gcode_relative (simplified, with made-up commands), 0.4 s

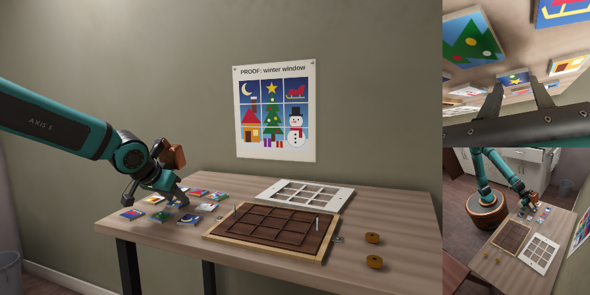R 802 -246 21, 66 -13 -74, 20 98 0, 47. Camera 93 -699 326, 90 39 -20, 39 -92 -6

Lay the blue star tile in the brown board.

G91 G1 X0.2 Y-7.6 Z28.3 A0.1 B0.1 C0.3 S41.1
